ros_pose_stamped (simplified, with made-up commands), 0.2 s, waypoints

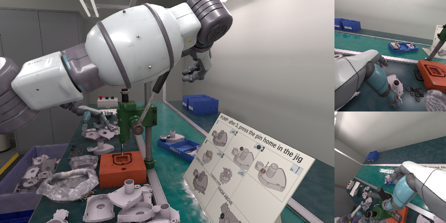R 944 -224 1202, -45 79 -42, 88 31 -36, 72, tips 22 12 153, 30 104 155, 6 105 155. L 666 246 861, 19 -60 -78, -96 -29 -1, 85, tips 21 13 152, 22 -129 153, 8 -54 98. Base. Camera 724 -904 1231, 26 94 -23, 96 -27 1
right_pose: {position: {x: 0.9443, y: -0.2244, z: 1.2018}, orientation: {x: -0.560, y: -0.630, z: -0.172, w: 0.510}}
right_gripper: {position: 0.0721}
right_thumb: {thumb_x: 0.0215, thumb_y: 0.0119, thumb_z: 0.1532}
right_index: {index_x: 0.0300, index_y: 0.1042, index_z: 0.1550}
right_middle: {middle_x: 0.0056, middle_y: 0.1046, middle_z: 0.1550}
left_pose: {position: {x: 0.6662, y: 0.2464, z: 0.8605}, orientation: {x: 0.757, y: -0.562, z: 0.269, w: 0.196}}
left_gripper: {position: 0.0847}
left_thumb: {thumb_x: 0.0212, thumb_y: 0.0135, thumb_z: 0.1519}
left_index: {index_x: 0.0218, index_y: -0.1295, index_z: 0.1528}
left_middle: {middle_x: 0.0079, middle_y: -0.0539, middle_z: 0.0975}
base: {forward: 0.0000, left: 0.0000, turn_left: 0.000}

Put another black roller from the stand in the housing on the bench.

right_gripper: {position: 0.0725}
right_thumb: {thumb_x: 0.0216, thumb_y: 0.0120, thumb_z: 0.1533}
right_index: {index_x: 0.0299, index_y: 0.1044, index_z: 0.1550}
right_middle: {middle_x: 0.0055, middle_y: 0.1047, middle_z: 0.1550}
left_gripper: {position: 0.0853}
left_thumb: {thumb_x: 0.0212, thumb_y: 0.0142, thumb_z: 0.1518}
left_index: {index_x: 0.0223, index_y: -0.1293, index_z: 0.1528}
left_middle: {middle_x: 0.0088, middle_y: -0.0544, middle_z: 0.0928}
